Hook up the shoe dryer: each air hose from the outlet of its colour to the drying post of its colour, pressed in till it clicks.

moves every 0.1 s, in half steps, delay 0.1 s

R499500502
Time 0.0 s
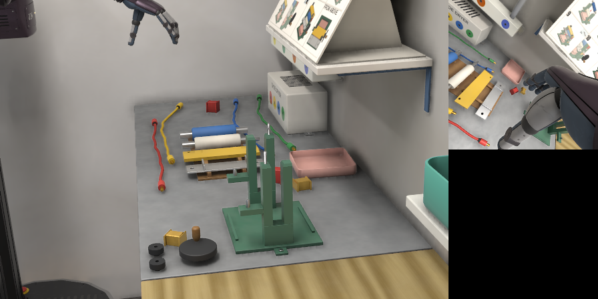C520 R458572640500600500600500509081t513490603i518589604m503590605r489590602l476588586e384491615

R498502503
R498510506503502502500
R496522512509506504500e506530480
R494538515514512507500e508552464
R489554516520518509500e508576450
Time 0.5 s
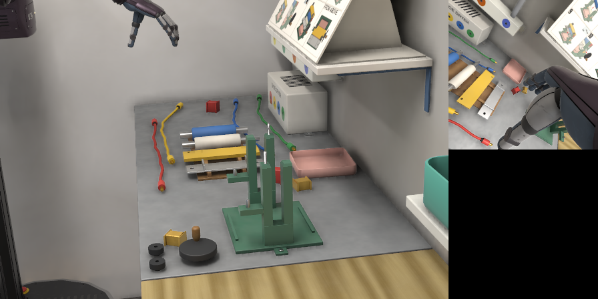C520 R457575642498600504600502506081t513490603i518589604m503590605r489590602l476588586e385496611

R486564517525526513500e506592446
R483568515528532512500e495608443
R480570508531540512500e484624445
R478568497530548509500e469630450
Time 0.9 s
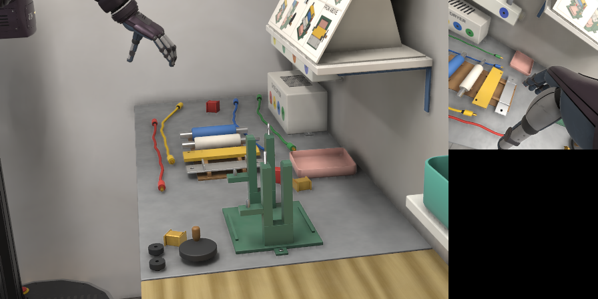C520 R454588645493597522599510489081t513490603i518589604m503590605r489590602l476588586e385515601

R475566483530556509500e456636458
R473562469528560509500e442630467
R469558457523562509500e433624478
R467552453519560508500e430602488
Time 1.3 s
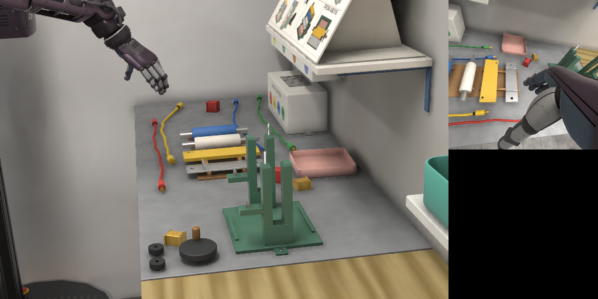C520 R450600641499591542588521457081t513490603i518589604m503590605r489590602l476588586e374540594

R464544451514556507500e429586497
R465538452511550505500e437566503
R473526462505538503500e449548504
R481518475503526502500e472526505
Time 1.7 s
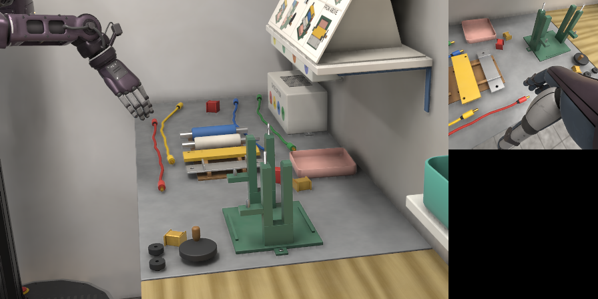C520 R443608631512586549566530431081t513490603i518589604m503590605r489590602l476588586e362554595

R491508492e486512503
hold
R501500503
hold
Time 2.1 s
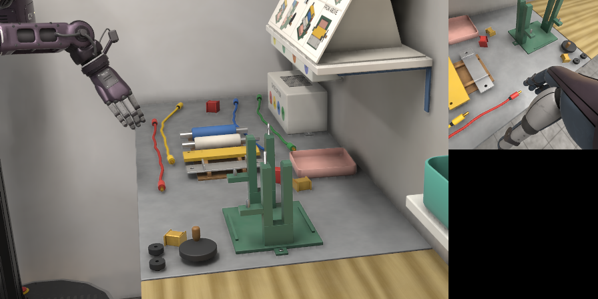C520 R442610629516586549560531426081t513490603i518589604m503590605r489590602l476588586e360556595

hold
hold
hold
R501498506
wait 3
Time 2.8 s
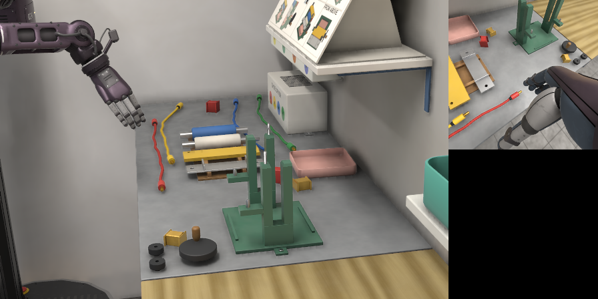C520 R442610629515586549560531426081t513490603i518589604m503590605r489590602l476588586e361556595

B500500501
B501500507
B503500518
B505500529
B507501539
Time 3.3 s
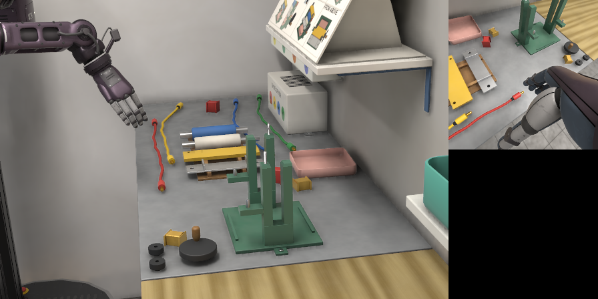C520 R445610633514586549562531428081t513490603i518589604m503590605r489590602l476588586e367556596

B508501549
B509501558
B510501565
B512501572
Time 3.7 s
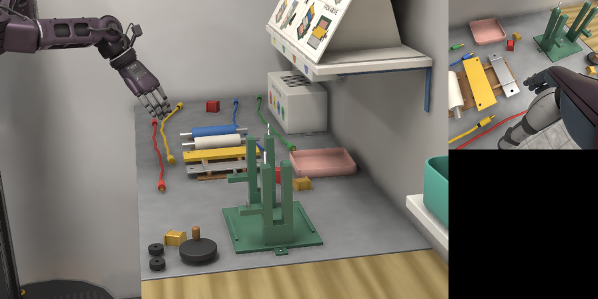C520 R458610649507586551572531438081t513490603i518589604m503590605r489590602l476588586e387556602

B513501578
B513501583
B513502585
B514502586
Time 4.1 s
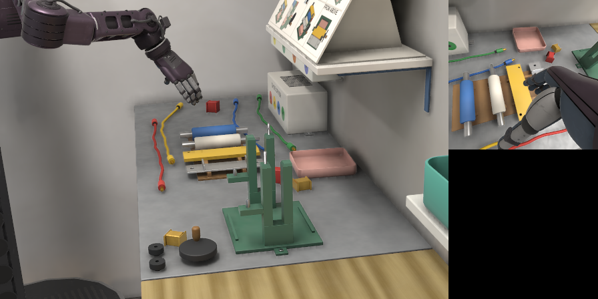C520 R474610678495586551584531456081t513490603i518589604m503590605r489590602l476588586e416556617

B514502585
B514501584
B513501581
B512501576
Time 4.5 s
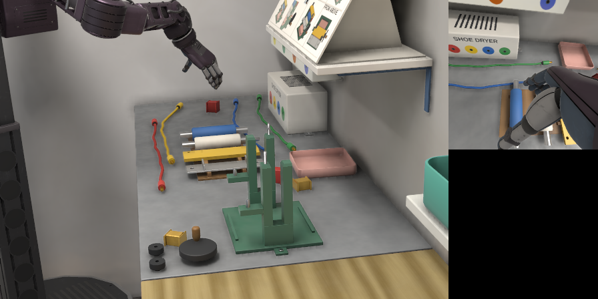C520 R483610717482586548593531480081t513490603i518589604m503590605r489590602l476588586e441555640

B511501570
B510501563
B509501555
B508501546
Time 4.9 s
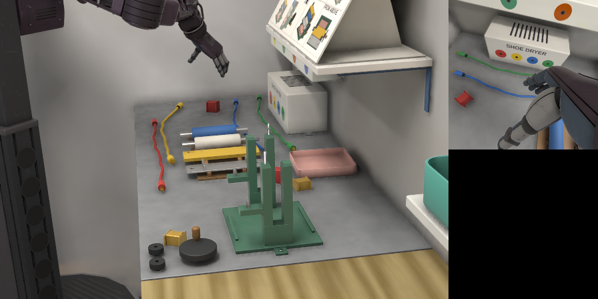C520 R484610742474586544595531495081t513490603i518589604m503590605r489590602l476588586e456555660

B506500535
B504500525
B502500514
hold
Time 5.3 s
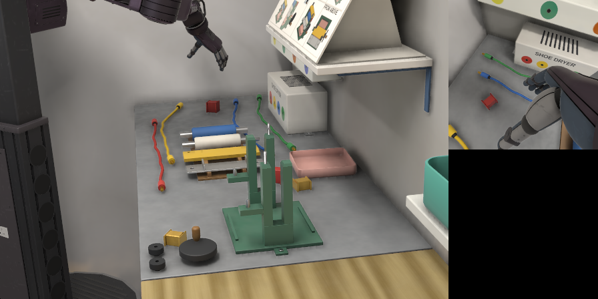C520 R482610756470586541595531504081t513490603i518589604m503590605r489590602l476588586e462556670

hold
hold
hold
hold
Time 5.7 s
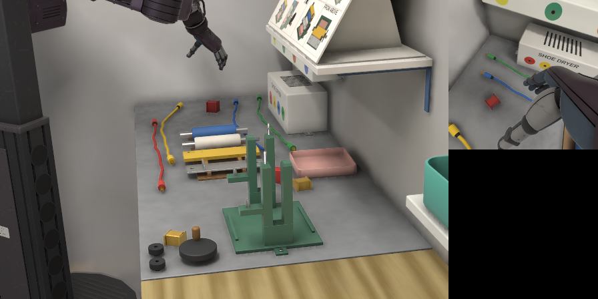C520 R482610756470586541595531504081t513490603i518589604m503590605r489590602l476588586e461556670

hold
Ri499500500m500496500r500499500
Ri498500500m500476497r500485501l500495502
Ri496500500m501455480r500459492l502472506
Ri496500500m501456466r502448467l506450491
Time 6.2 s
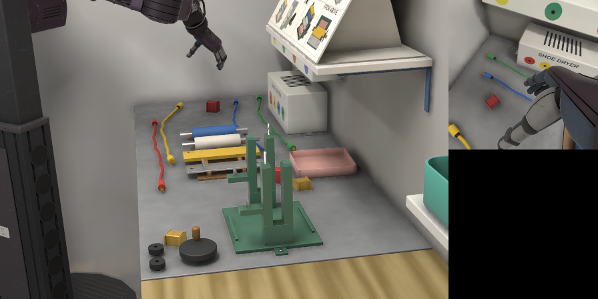C520 R482610756470586541595531504074t513490603i516589604m504563600r489570602l477578590e461556670

Rm501474463r502464457l506453467
Rr502486467l502475462
Rl501495476
Rm500499497r500499494l501501491
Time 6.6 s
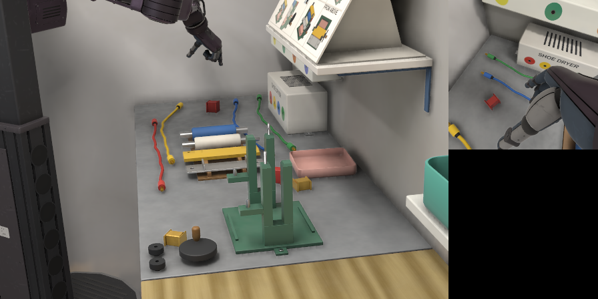C520 R482610756470586541595531504060t513489603i513588604m505537564r492534560l482532554e461556670

Rt500504501i500496501r500500496l501501496
R499502504504502498500t500512501i500488501m500500499l500501497
R504506508511502495500t500514501i500488501
R510512514517504493500t500512500i500491499
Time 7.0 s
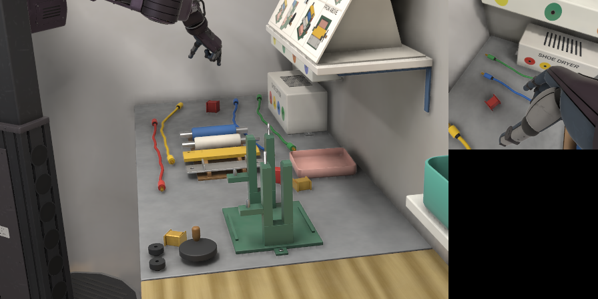C520 R482610757471585544595530505044t513500605i513576606m505537562r492534556l482533550e461557670

R518518523522504489500t500511500i500492499
R528526537526504487500t500513500i500490500
R541532550530504484500t500512500i500488500
R551536564529504483500t500510500i500489500
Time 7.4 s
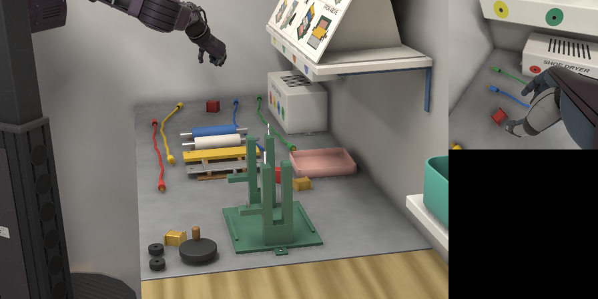C520 R490616765481577561598519507021t513516605i513563606m505537562r492534556l482533550e460563671

R557540576521502483500t500503500i500495500
R560540583514502483500t500502500i500497500
R560540585510502482500t500501499i500496499
R558544584504502483500t501508498i501490498m500500498r500500498l500500499
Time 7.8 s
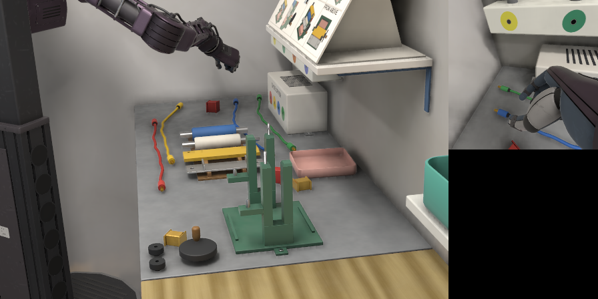C520 R502623780489573568599508507014t513520604i513557605m505537562r492534556l482533550e459579684

R557548586499502484500t500502500i500498500m501500500r500500499l501500500
R555552582492504487500t500507499i500495499m500500499r500500499l501500499
R551556577485506490500t499498501i499505501m500500501r500500501l500500501
R542554566480510494500
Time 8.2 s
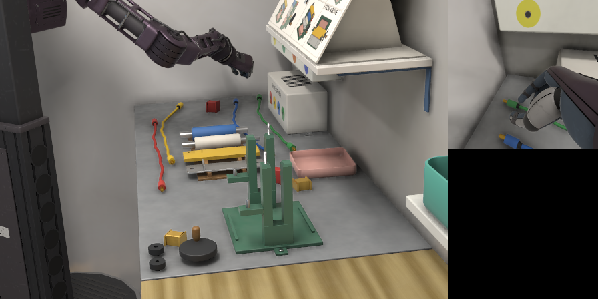C520 R511633794496576565600501505008t513525604i513553605m505537561r492534555l482533549e458590705

R531548550476510496500
R519534532480510498500
R511520520486508500500
R504510508492506502500
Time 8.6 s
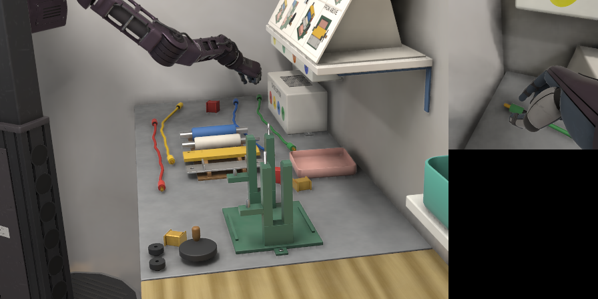C520 R516640801500584554600500500013t513521605i513557605m505537562r492534556l482533550e457592720

hold
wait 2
R497498501
hold
hold
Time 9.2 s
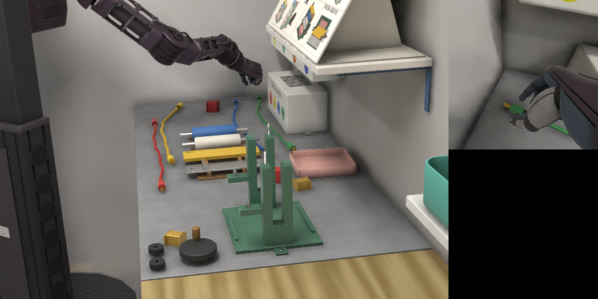C520 R517641802500585553600501498013t513521605i513558605m505537562r492534556l482533550e457591722

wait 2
R508512498
R518526498498502499500
R526544498498504499500
R524552500499504497500
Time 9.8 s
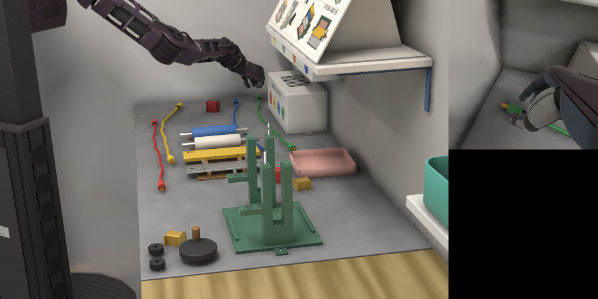C520 R520645801501585553600500497013t513521605i513558605m505537562r492534556l482533550e457591726

R514550500
R506540499
R500520500
R498508499
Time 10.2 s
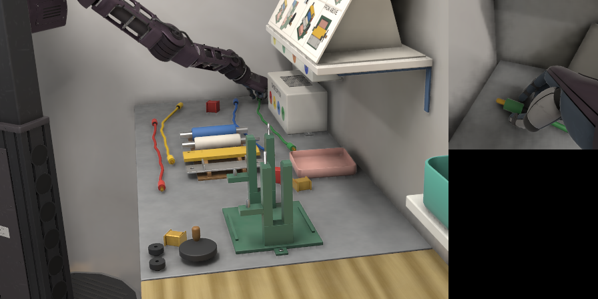C520 R522654801502585553600500497013t513521605i513558605m505537562r492534556l482533550e455591734

hold
Rt500506500i500495500
hold
Rt500506500i500494500
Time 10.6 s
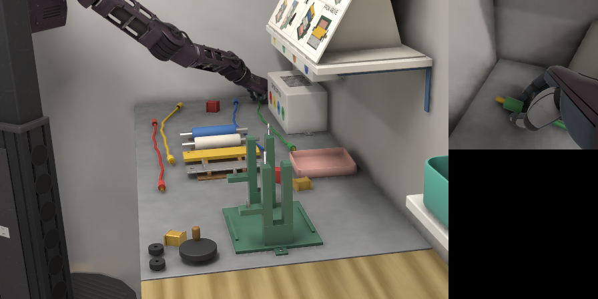C520 R522654801502585553600500496008t513525605i513554606m505537562r492534556l482533550e455591734

Rt500503500i501494500
Rt500505498i501494498l501500499
Rt501511496i502489496m500500498r500500498l501500498
Rt501517494i502485494m500500497
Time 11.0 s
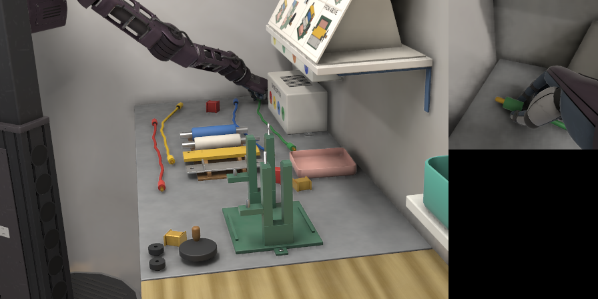C520 R522654801502585553600500496006t513526604i513552605m505537562r492534555l482533549e455591734

Rt502516495r500500497l500500498
Rm500500497l500500498
Rr500500498
Rm500500497r500500498l501500498
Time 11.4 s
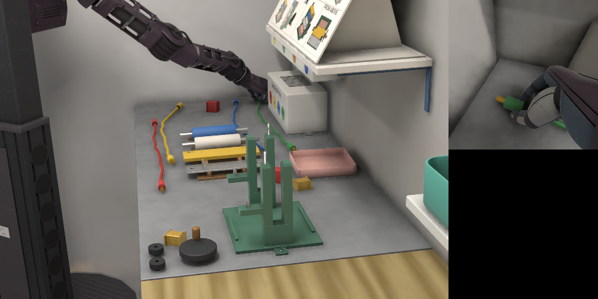C520 R522654801502585553600500496005t513527604i513552605m505537557r492533552l482533547e455591734

hold
Rm500500497r500500498l500500498
hold
R496490495m500500498r500500498l500500498
R496476488502502501500
R494460477504508505500m500501498r500501498l500501499e515500443
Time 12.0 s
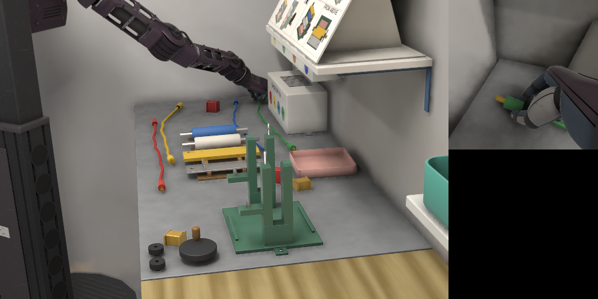C520 R522653801502585553600500496005t513527604i513552605m505537554r492533549l482533544e455592731

R490450469506514512500
R488442465510520517500
R487436462512526521500
R488432460513528524500
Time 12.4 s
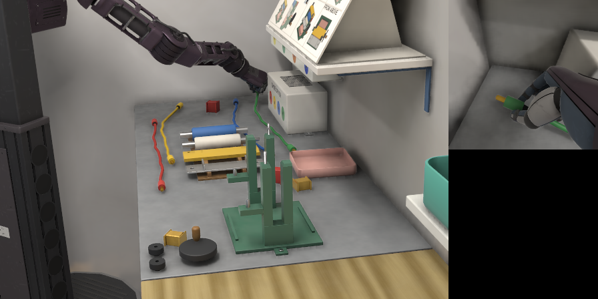C520 R521643795501582557599508486005t513527604i513552605m505538553r492534548l482534543e458591718

R491428460513530524500r499501500l500501499
R494428457513530524500
R494428452514530522500
R493432447514530522500r500501499
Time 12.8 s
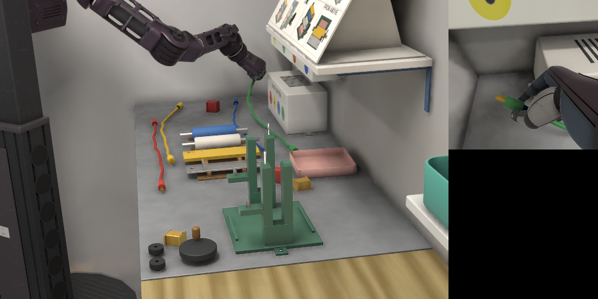C520 R520630787501577564591525468005t513527604i513552605m505538553r491535548l482535543e460589709

R492438438512532521500
R491450428511534520500e504478437
R491462418512534518500e506466424
R490482413510534517500e508452415
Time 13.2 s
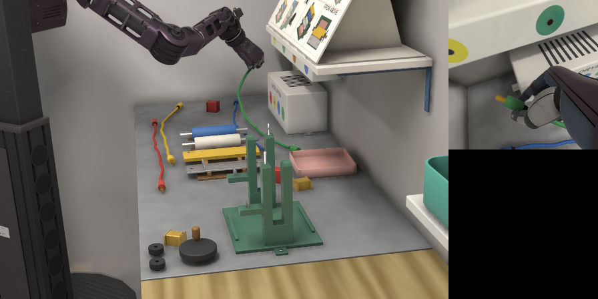C520 R518619775506572569578540452005t512527604i513552605m505538553r491536547l482535542e461584696

R488500412510536514500e504448417
R487514413510538514500e492464427
R488524419508536513500
R487530420506536512500
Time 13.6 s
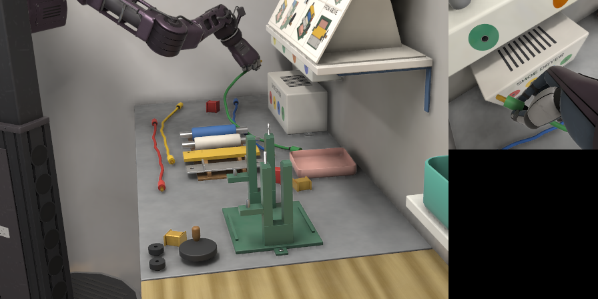C520 R517619758517567572560551439005t513527604i513552605m505538553r491536547l482535542e459577682

R489532422506538512500
R489532422508538510500
R487532423508538510500
R487532423506538512500e462514467
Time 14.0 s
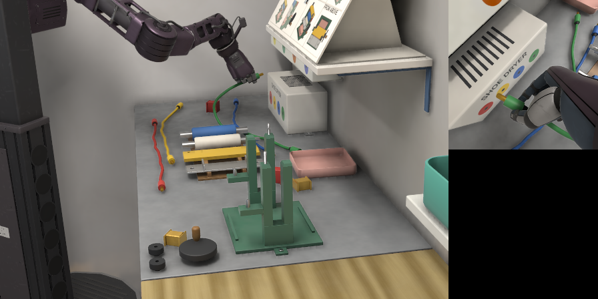C520 R515625742529565570540558429005t513527604i513552605m505538553r491536547l482535542e452581674

R489534422507538515500e464512471
R495538423506536516500e467510477
R503546425506536516500e473514486
R520550436505530513500e486516503
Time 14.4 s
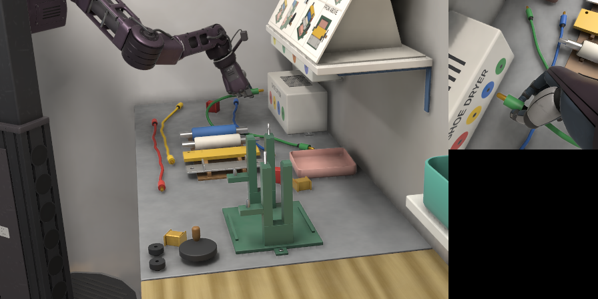C520 R514633725541566563512565425005t515527604i513552605m505538553r491536547l482535542e445583669

R538552456503524509500t499516495r500501500e498524523
R545546480501514506500e511522537
R541536497
R527520504
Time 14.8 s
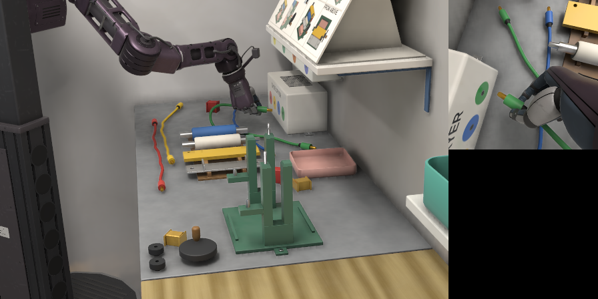C520 R522642719544567560500567426005t515527605i513552605m505538553r492536547l482535542e446587674

R512508504
Rt497515494
hold
hold
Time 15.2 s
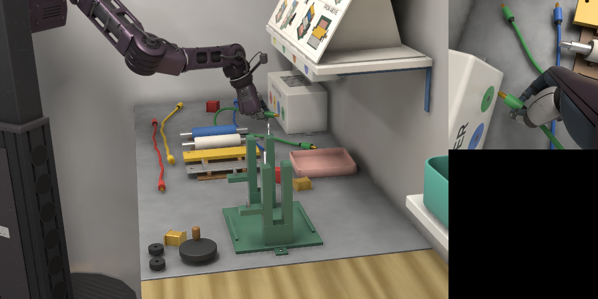C520 R524644719545567560500567425005t515527604i513552605m505538553r492536547l482535542e447587676

R501500503501492491500
R501502503503484485500
R501504503502476480500
R499504504503476478500
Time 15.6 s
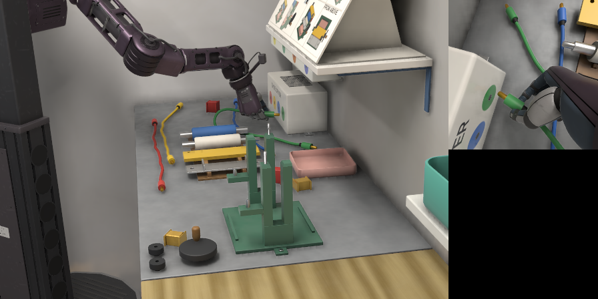C520 R524644719545563563509567426005t515527604i513552605m505538553r492536547l482535542e445588674

R501504506503476478500
R501502503503480482500
R501500503501486488500
Rt496515495i503485495
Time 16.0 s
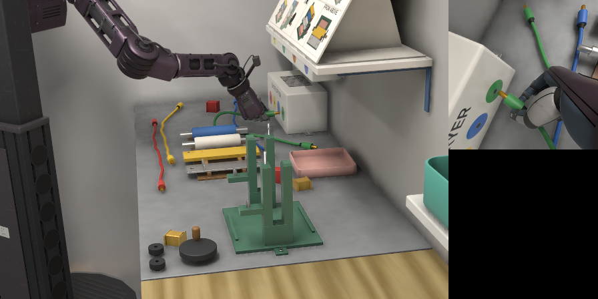C520 R524644720542557571528566430005t515527604i513552605m505538553r492536547l482535542e443588672

R499500502
hold
hold
hold
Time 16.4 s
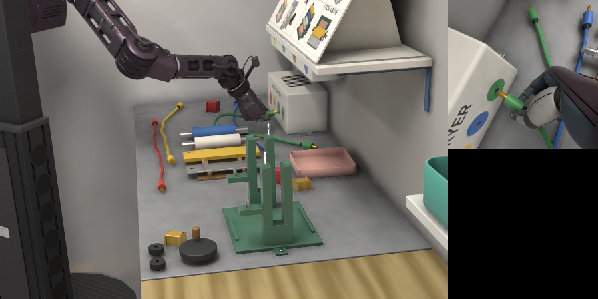C520 R524645720542556571530566431006t514526604i514551605m505538553r492536547l482535542e442588672

hold
R502502501499498509500
R506504502497496518500
R511502502
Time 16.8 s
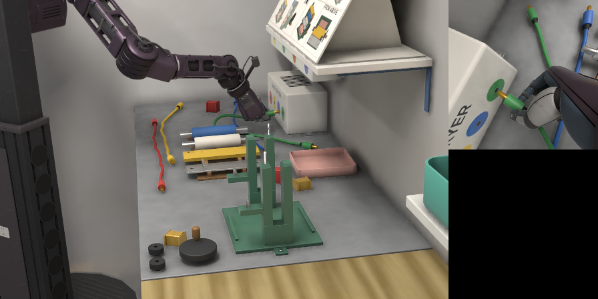C520 R525645720540558571528566431006t514526604i514551605m505538553r492536547l482535542e445587673

R509500504500498507500
R508498503
R509498501
hold
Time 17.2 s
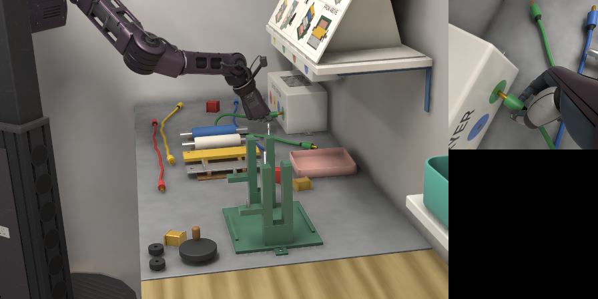C520 R527645721536560571525568431006t514526604i514551605m505538553r492536547l482535542e447586675

hold
hold
R504496501t498519493i503482493
R507492500498502499500t500529487i505473486m500500501l500500501
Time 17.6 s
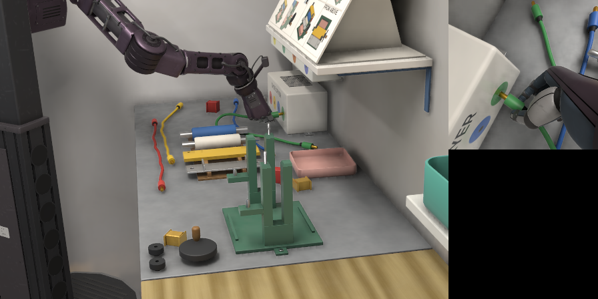C520 R527645721536560571525568431005t514527604i515552606m505538553r492536547l482535542e448586675

R512490501499506502500t500532484i504470483
R515486506499514502500t501532484i504469482
R519490508499520504500
R521490512499522504500t504532484m500500499
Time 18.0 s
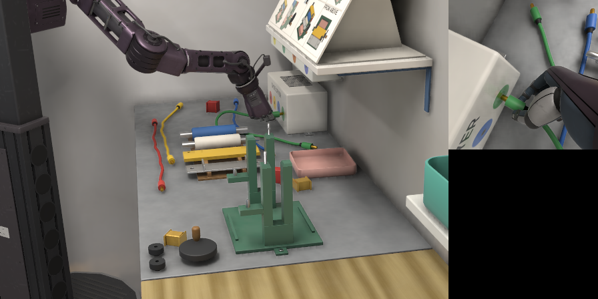C520 R529644720539561569519567429004t511528604i513551605m506538553r492536547l481535543e449586677

R521490512499522504500
R523490513499522504500
R524490514501520503500e521496526
R525490513500516500500t508530485l500500499
